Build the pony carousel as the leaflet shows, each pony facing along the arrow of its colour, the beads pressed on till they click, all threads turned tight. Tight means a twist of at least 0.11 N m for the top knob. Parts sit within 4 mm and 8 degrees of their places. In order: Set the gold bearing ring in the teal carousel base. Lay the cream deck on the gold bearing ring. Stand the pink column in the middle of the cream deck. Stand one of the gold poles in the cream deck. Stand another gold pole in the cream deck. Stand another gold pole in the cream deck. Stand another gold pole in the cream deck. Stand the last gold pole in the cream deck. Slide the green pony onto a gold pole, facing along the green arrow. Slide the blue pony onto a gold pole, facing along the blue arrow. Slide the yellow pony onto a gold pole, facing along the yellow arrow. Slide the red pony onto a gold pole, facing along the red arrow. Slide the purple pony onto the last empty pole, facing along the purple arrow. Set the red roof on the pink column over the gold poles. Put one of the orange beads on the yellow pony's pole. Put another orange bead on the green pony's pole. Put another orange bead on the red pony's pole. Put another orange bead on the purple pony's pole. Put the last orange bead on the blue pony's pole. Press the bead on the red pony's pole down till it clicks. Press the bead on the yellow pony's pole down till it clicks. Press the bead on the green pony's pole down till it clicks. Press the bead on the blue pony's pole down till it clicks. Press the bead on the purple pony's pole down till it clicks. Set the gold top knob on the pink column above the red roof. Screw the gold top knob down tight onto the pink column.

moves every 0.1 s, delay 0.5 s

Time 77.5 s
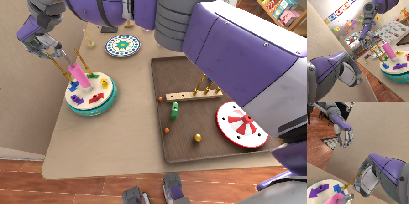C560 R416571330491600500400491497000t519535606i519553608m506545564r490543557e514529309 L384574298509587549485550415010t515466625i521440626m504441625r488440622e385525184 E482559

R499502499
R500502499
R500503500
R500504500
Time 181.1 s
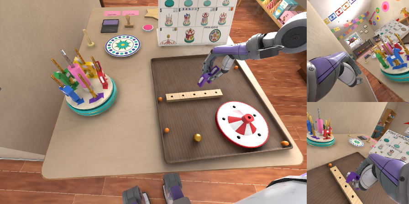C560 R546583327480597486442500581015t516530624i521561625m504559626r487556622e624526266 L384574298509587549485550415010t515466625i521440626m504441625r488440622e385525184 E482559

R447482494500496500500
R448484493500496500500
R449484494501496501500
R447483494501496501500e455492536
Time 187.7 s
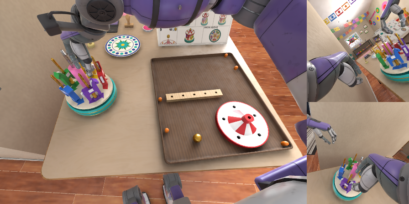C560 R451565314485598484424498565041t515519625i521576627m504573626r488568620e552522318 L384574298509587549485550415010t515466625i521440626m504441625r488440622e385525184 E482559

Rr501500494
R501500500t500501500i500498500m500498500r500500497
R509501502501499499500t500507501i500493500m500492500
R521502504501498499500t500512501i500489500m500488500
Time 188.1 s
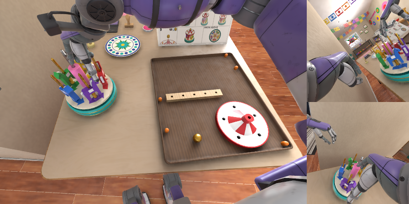C560 R451565314485598484424498565096t515489624i524604625m506605626r489540573e552522318 L384574298509587549485550415010t515466625i521440626m504441625r488440622e385525184 E482559

R535505506501496499500t500515501i500491499m500488500
R544507506501495499500t500513500i500490500m500488500e545502493
R550509506502494499500t500512500i500488500m500488500e551503489
R553510505502493498500t500506500i500489500m500488500e553503484
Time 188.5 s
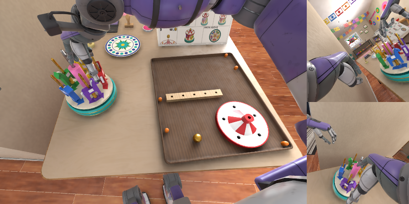C560 R452565314485598485423498564096t515491624i523600626m506603625r490540566e553522318 L384574298509587549485550415010t515466625i521440626m504441625r488440622e385525184 E482559

R554511503501493498500t500505500i500496500m500495500e551505480
R553511502501494498500t500504500i500497500m500496500e551504476
R554513500501494498500e550505472
R553511499502493498500t500503500i500497500m500497500e545503469
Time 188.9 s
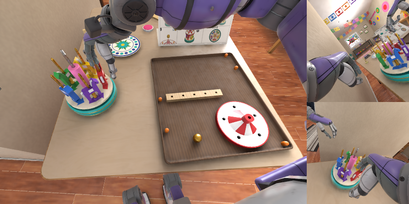C560 R469568317487598486419498559063t515508624i523586626m506587625r490540566e571523315 L384574298509587549485550415010t515466625i521440626m504441625r488440622e385525184 E482559

R553512498502493498500t500499500i500499500m500499500e545502465
R553512496501493498500t500501500
R553512494501493498500
R554512493502493498500t500501500
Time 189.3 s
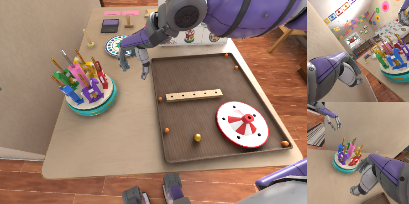C560 R492573318490599488414498551051t515514624i523579625m506580625r490540566e592526306 L384574298509587549485550415010t515466625i521440626m504441625r488440622e385525184 E482559

R553512491502493498500
R553512490502493498500
R552512488502493499500
R552512487502494499500
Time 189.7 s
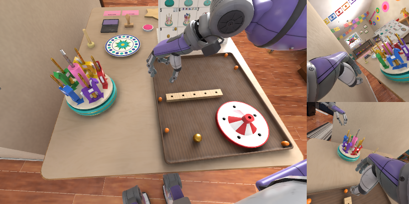C560 R514578317494599490409499542049t515515624i523578625m506578625r490540566e610527290 L384574298509587549485550415010t515466625i521440626m504441625r488440622e385525184 E482559

R552512485502494498500
R551512484501493498500
R552512482502492498500e508498455
R552513481502493499500e505500455
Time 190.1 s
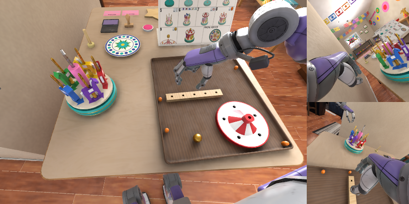C560 R536583313496600493406499533049t515515624i523578625m506578625r490540566e623526270 L384574298509587549485550415010t515466625i521440626m504441625r488440622e385525184 E482559

R550512479502493499500e502501458
R549512478502493499500
R546511478502494499500
R542511479501494499500
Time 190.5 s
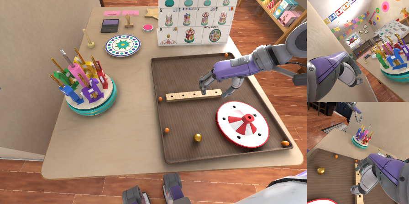C560 R558588307498600496403499524049t515515624i523578625m506578625r490540566e628524250 L384574298509587549485550415010t515466625i521440626m504441625r488440622e385525184 E482559

R532513484501495499500
R519515490
R508512496500499499500
hold
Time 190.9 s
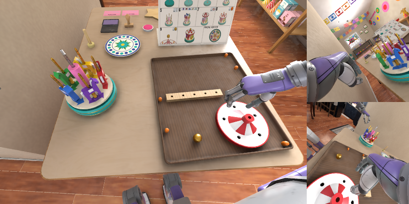C560 R578592298499600499401499515049t515515624i523578625m506578625r490540566e628524233 L384574298509587549485550415010t515466625i521440626m504441625r488440622e385525184 E482559

hold
hold
R500504500t500504500i500495500m500496500
R500509500t500505500m500495500
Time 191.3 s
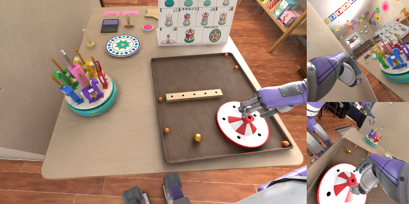C560 R588598294499600500401499511049t515515624i523578625m506578625r490540566e628524228 L384574298509587549485550415010t515466625i521440626m504441625r488440622e385525184 E482559

R500511500t500505500i500495500m500495500
R500510500t500504500i500495500m500495500
R500508500t500504500i500495500m500495500
R500505500t500504500i500495500m500495500
R500503500t500504500i500495500m500495500
